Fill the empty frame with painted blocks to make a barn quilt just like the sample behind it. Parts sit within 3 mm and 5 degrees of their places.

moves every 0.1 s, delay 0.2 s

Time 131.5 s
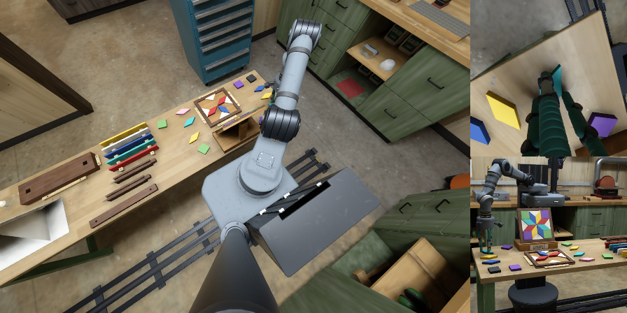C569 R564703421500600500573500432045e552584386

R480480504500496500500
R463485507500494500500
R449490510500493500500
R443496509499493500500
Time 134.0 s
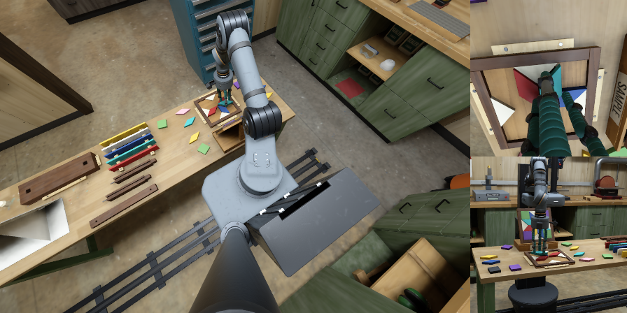C569 R483699422500600500594500465045e495580387

R497501499
R498501499
R499501499
R499502500
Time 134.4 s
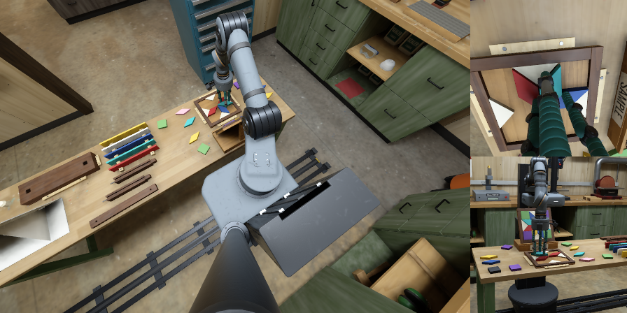C569 R482700422500600500594500465045e495580387

R500503500
R501503501
R501502501
hold
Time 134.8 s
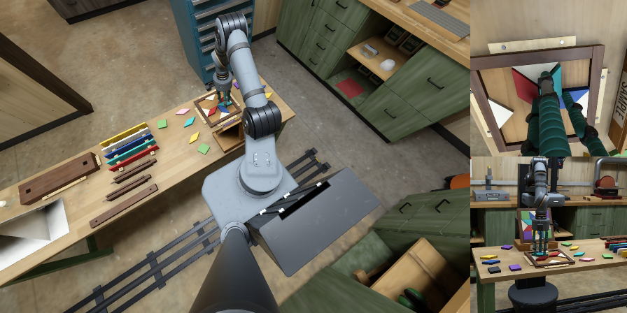C569 R482701422500600500594500465045e494581387

hold
hold
R500500500500500499510
R500500500500500500509
R499500500500500500500
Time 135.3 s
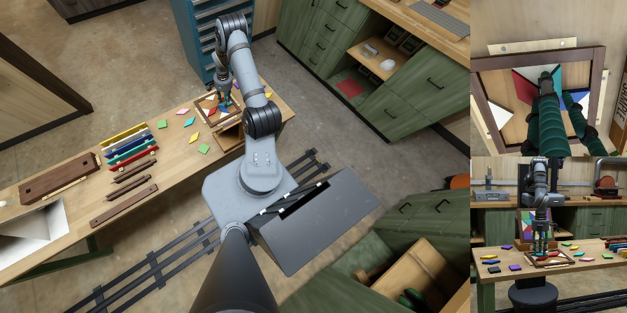C569 R482701422500600500594500465045e494582387

hold
hold
hold
R500494500
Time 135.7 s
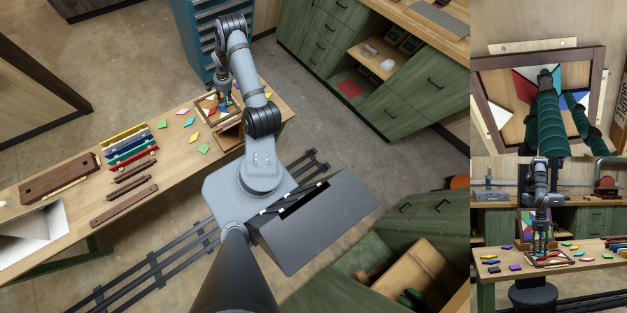C569 R482701422500600500594500465054e494582387

R502489501500500500506
R513488504500498500500
R527490507500495500500
R543494512500493500500
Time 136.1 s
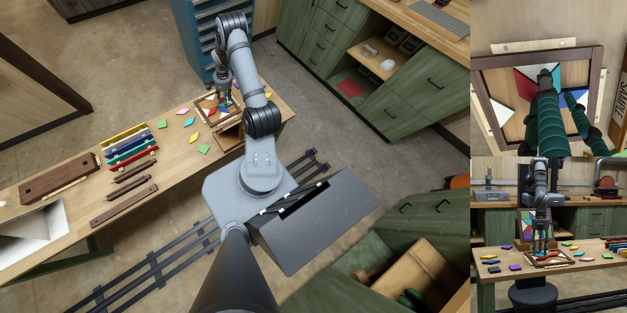C569 R483698422500600500594500466059e496579387

R554498515499492500500
R558499517499491500500
R558500518500490500500
R559500518501490500500
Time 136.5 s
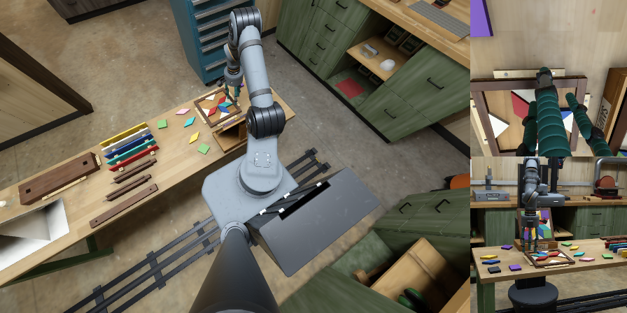C569 R503696428500600500597500476060e512579389

R559500517501491500500
R558501517500491500500
R556502517500491500500
R549505515500492500500
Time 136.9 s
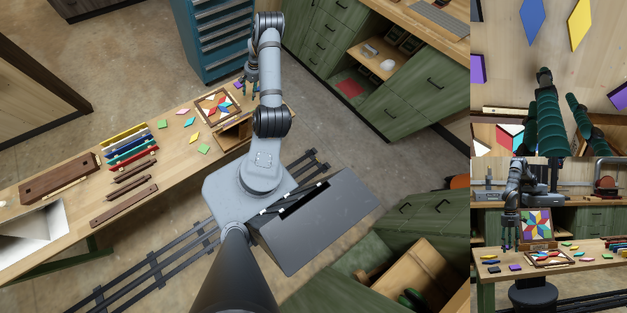C569 R529695435500600500600500491060e530584391

R541509512501493499500
R526512508501495499500
R512511504
R504506502501499499500
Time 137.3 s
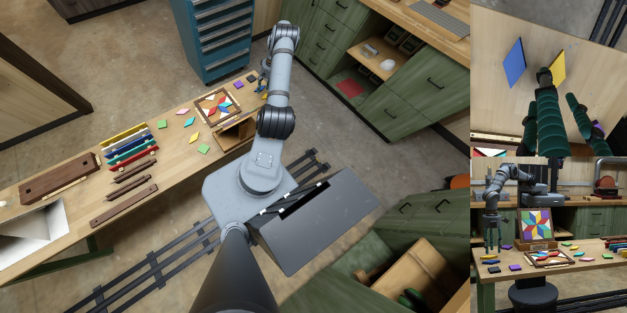C569 R549698441500600500600500503060e541594393

R502502501
R500500500500500500500
hold
hold
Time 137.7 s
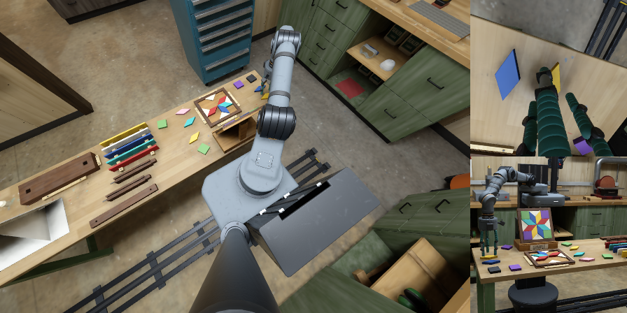C569 R552701441500600500600500504060e542596393

R500505500500499500500
R500508500
R500509500
R500508500
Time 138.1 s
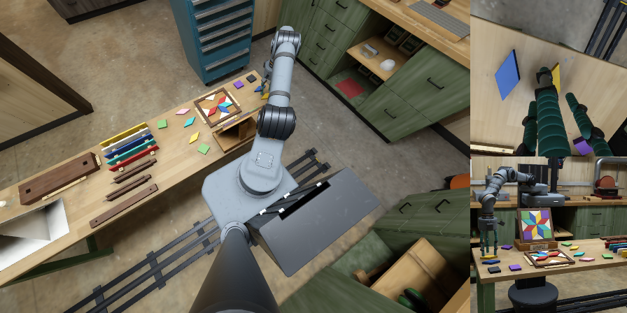C569 R552702441500600500600500505060e542597393

hold
hold
hold
R500500500500500500479
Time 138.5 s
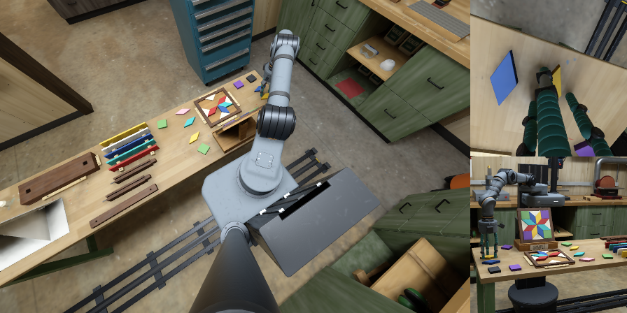C569 R552705441500600500600500505060e542599393

hold
hold
hold
hold
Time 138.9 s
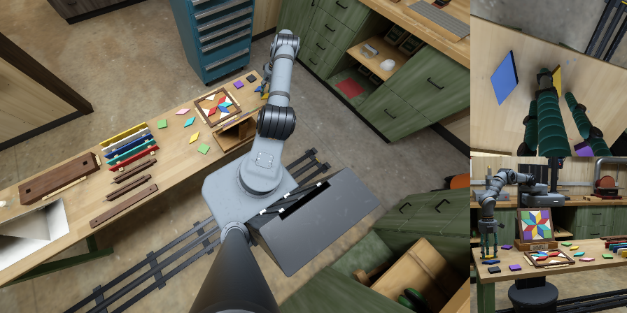C569 R552705441500600500600500505049e542599393

hold
R500500500500500500493
hold
hold
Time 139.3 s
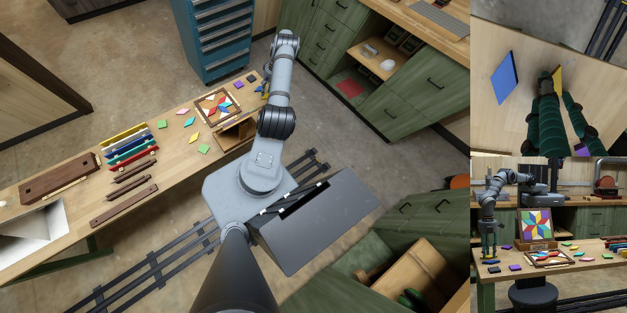C569 R552705441500600500600500505045e542599393

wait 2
R500492500
R498484500500499500500
R490480499500494500500
R479480498500489500500
R461484495500483500500
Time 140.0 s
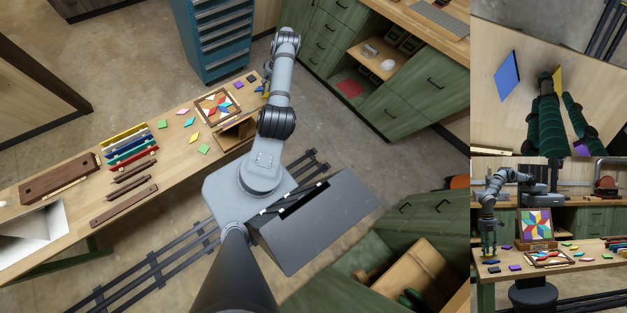C569 R551700441500600500600500507045e540593392

R446491493499479500500
R439496493499478499500e464492498
R439499493499477500500e464495498
R441500493500477501500e464496498
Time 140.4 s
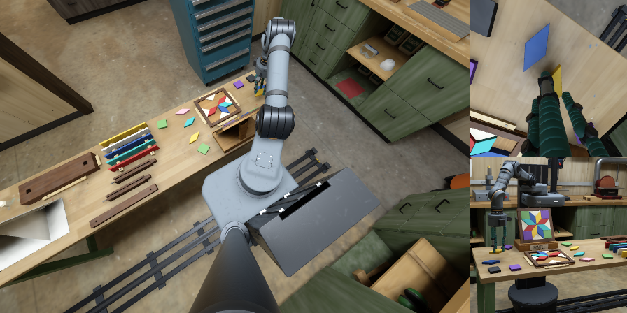C569 R532694440500600500594500534045e527586392

R440500494500478501500
R439500493500477500500
R439500493500477500500
R439500493500477500500
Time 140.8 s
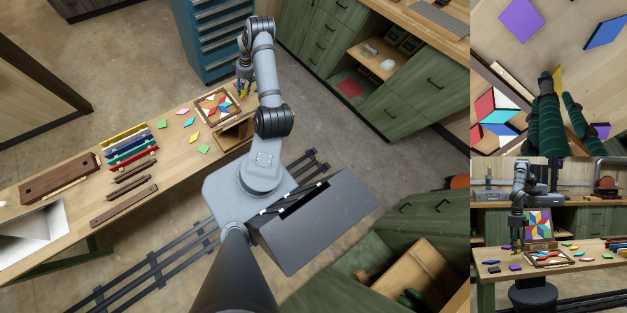C569 R505694437500600500576500564045e510585390

R440501493500478501500
R447502494500480501500
R457504495500484500500
R470506497500489501500
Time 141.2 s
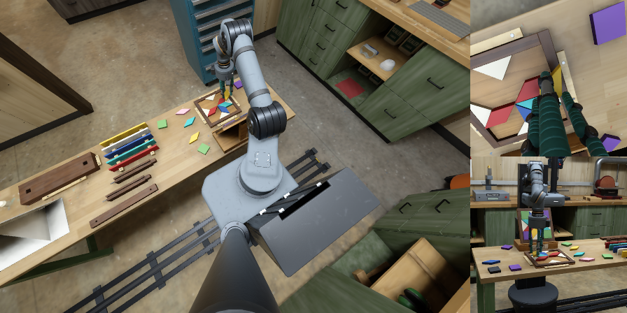C569 R478694434500600500550500587045e493588388

R484507499500493501500
R494504501
R499501500
hold
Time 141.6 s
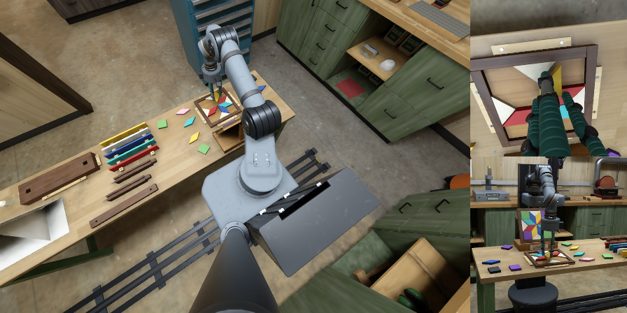C569 R467697433500600500535500594045e487591388

hold
hold
R501502500
R501504500
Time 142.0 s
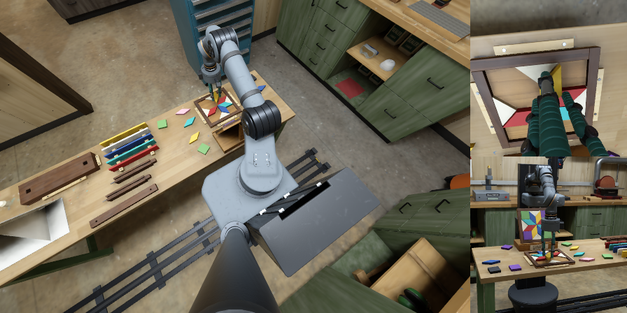C569 R467697433499600500536500593045e487591388

R501506500
R501505500
R501503499
R501502497
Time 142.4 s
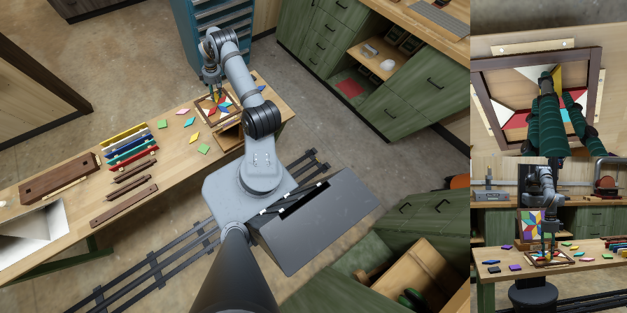C569 R467699433499600500536500593045e487593388

hold
R501500499500500499500
R501502499
R500503499
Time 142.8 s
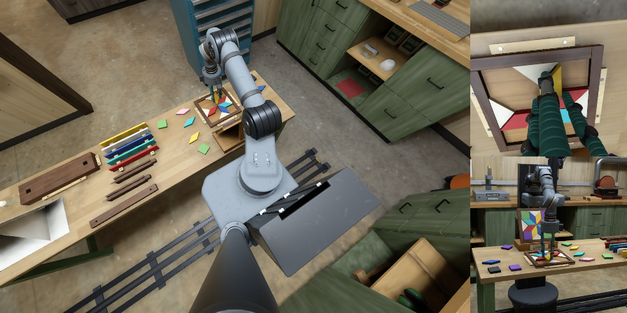C569 R467700432500600500536500593045e487592388

R499503500
R499502501
hold
hold
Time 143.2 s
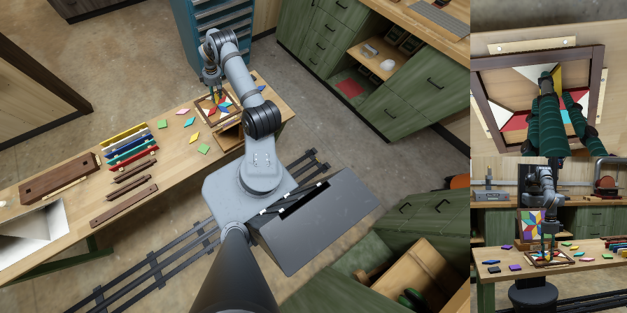C569 R467701432500600500536500593045e487593388

hold
R500500500500500500510
R500501500500500500509
hold
hold
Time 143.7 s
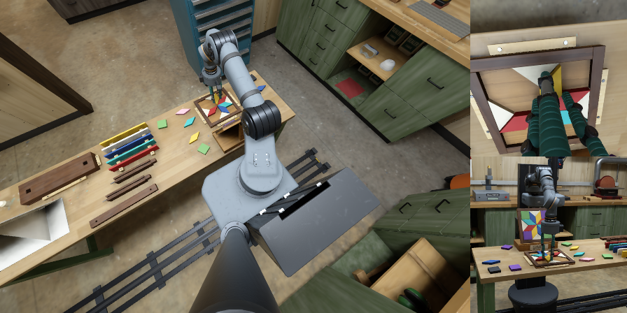C569 R467701432500600500536500593049e487594388

hold
hold
R500494500
R499488498500501500506
R491487490500506500500
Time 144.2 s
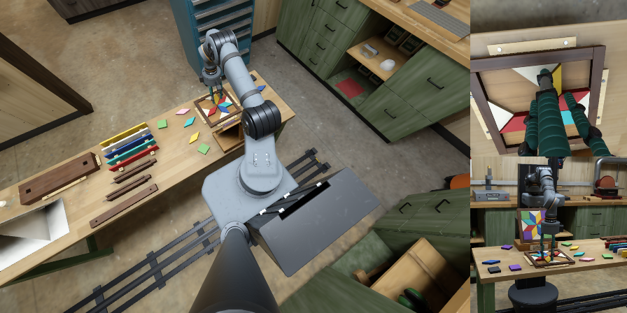C569 R467701432500600500536500593054e487593388

R481490481500511500500
R470494469500517500500
R463497461500522500500
R459499457500524500500
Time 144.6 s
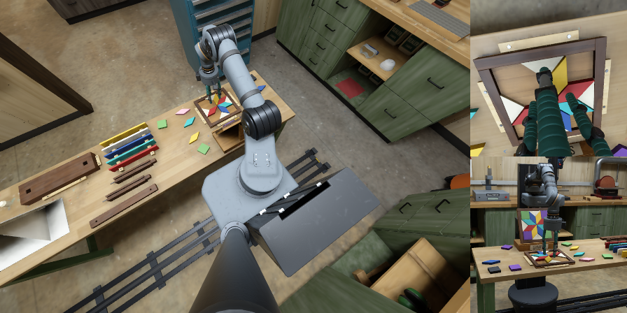C569 R461696426500600500547500588060e482586383

R459500456499524500500e473493477
R459500456499524500500
R462501458499524500500
R465505463500521500500
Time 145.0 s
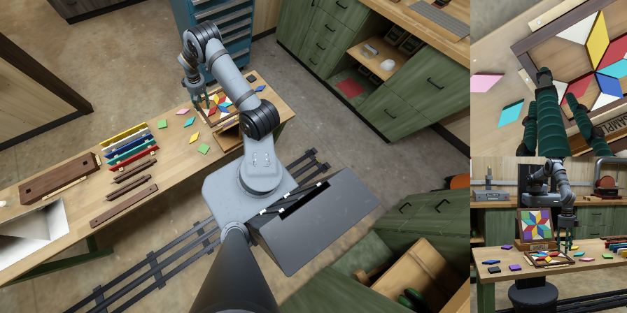C569 R443696407500600500575500566060e470581373

R472509470500517500500
R483511481499512500500
R491510491499508501500
R497507497
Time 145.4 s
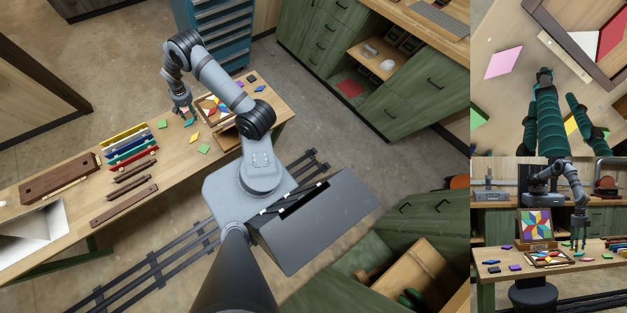C569 R429698392501600500591499541060e459583366

hold
R500500500500500500500
hold
hold
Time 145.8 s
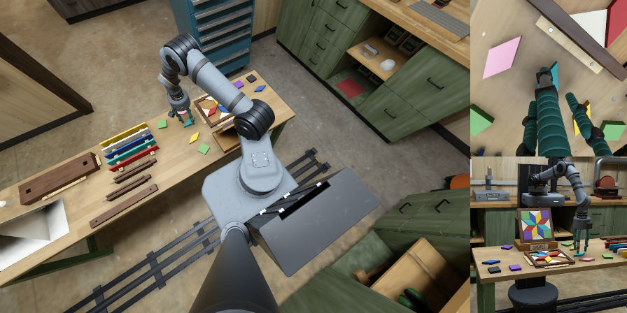C569 R428701391500600500593500536060e458584366

R499504501
R499508502500501500500
R499509502
R499508501
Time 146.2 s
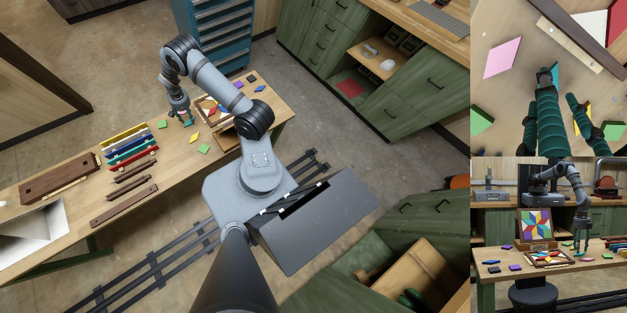C569 R427702391500600500593500536060e457585366

hold
R500501500
hold
R500501500500500500479
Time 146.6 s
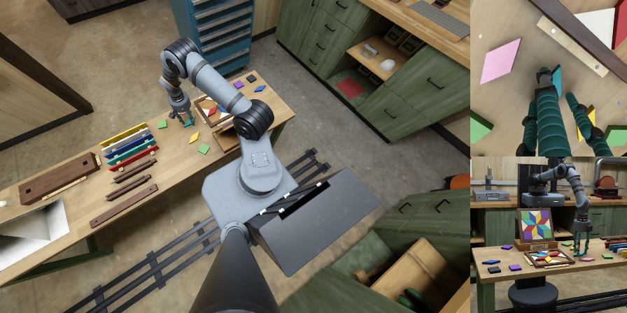C569 R427705391500600500594500535060e457587367

hold
R500500500
hold
hold
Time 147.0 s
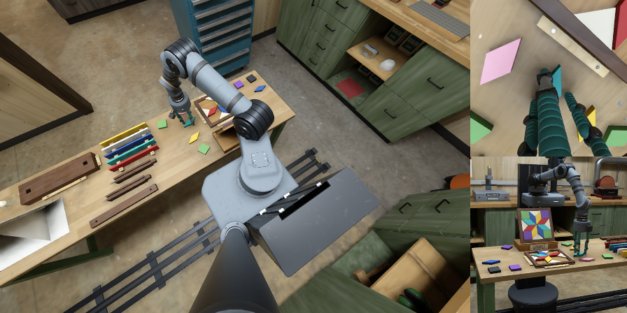C569 R427705391500600500594500535048e457587367

hold
hold
R500500500500500500493
R500500500500500500504
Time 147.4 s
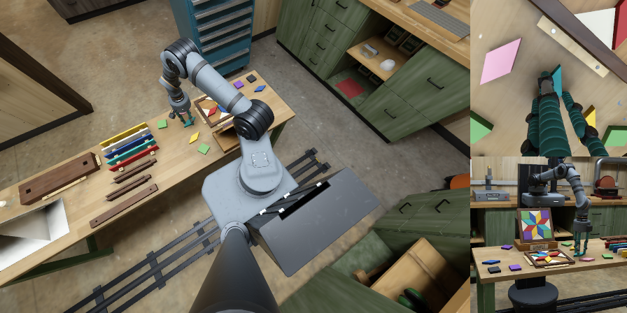C569 R427705391500600500594500535045e457587367

hold
hold
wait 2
R500492500
R501484501500501500500
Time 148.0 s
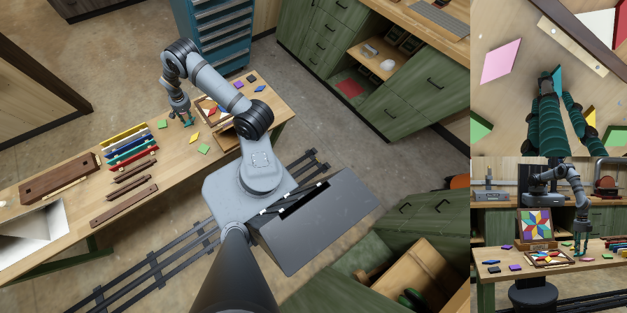C569 R427705391500600500594500535045e457587367

R506480506500506500500
R514480512500513500500
R525484524500520500500
R535490533500525500500
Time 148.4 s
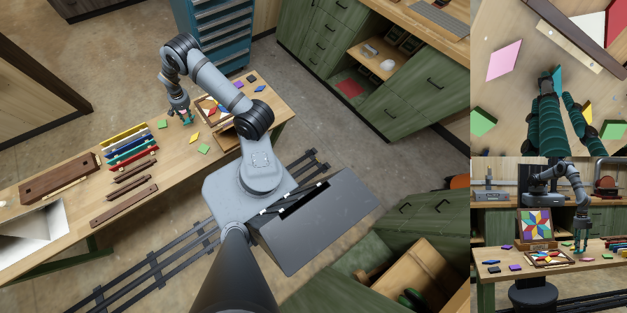C569 R429698393500600500596500529045e461581367

R540496536499526500500
R539499537500525500500
R534502533500523500500
R529505526500519499500
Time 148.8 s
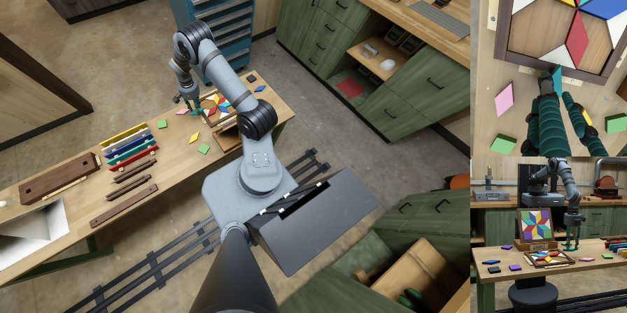C569 R445694407500600500600500492045e473580376

R520507518501514499500
R510507511501508500500
R504504504501503500500
hold
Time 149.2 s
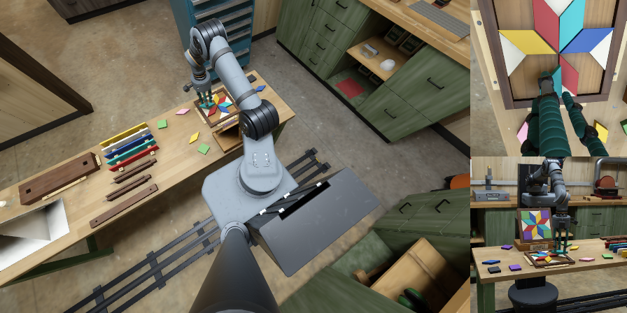C569 R455696417500600500594500466045e479583381

hold
hold
hold
R500502500
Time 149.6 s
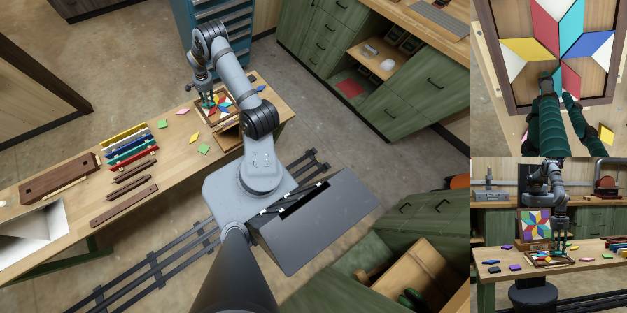C569 R456697418500600500594500465045e479583381

R500505500
R499506500
R500505500
R501504500
R503502500
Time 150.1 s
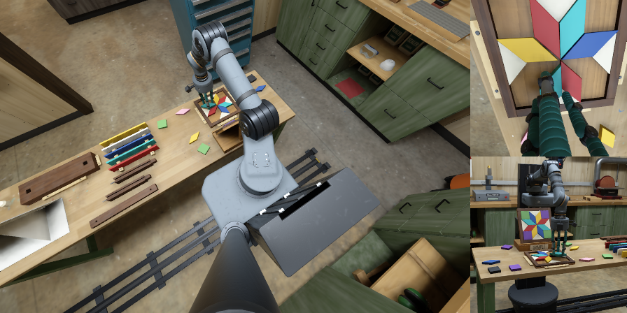C569 R456699418500600500594500465045e478585382

R503501501
hold
R501502500
R500503500
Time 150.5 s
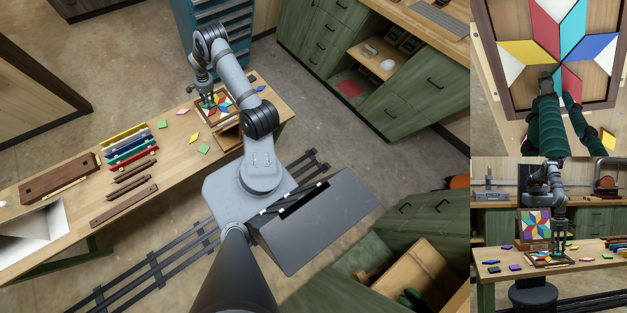C569 R457700418500600500594500465045e479585382

R500503500
R499501500
hold
hold
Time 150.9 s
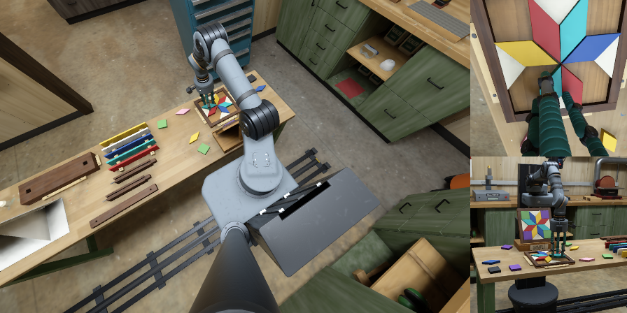C569 R457701418500600500594500465045e479586382

hold
R500500500500500500510
R500500500500500500509
hold
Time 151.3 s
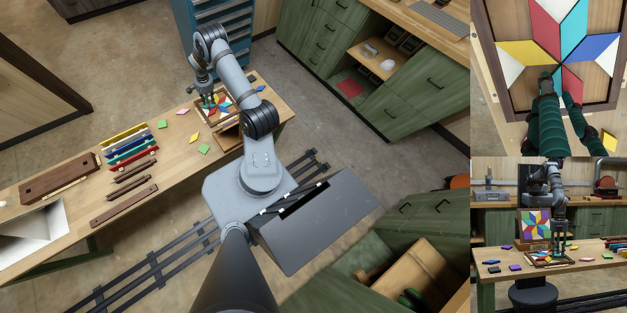C569 R457701418500600500594500465047e479586382

hold
hold
hold
R500495500
R500489498500499500506
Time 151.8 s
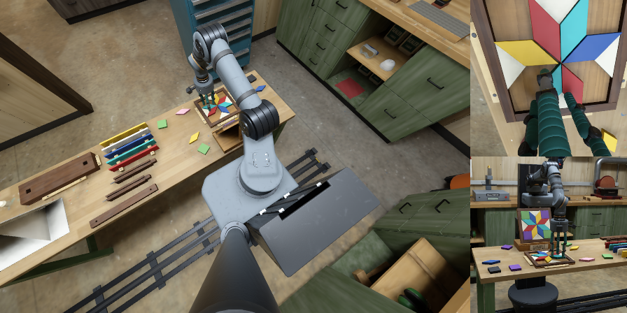C569 R457701418500600500594500465054e479586382

R496488487500495500500
R491490473499489499500e496487485
R485494459500482499500e490485478
R482497448500478500500
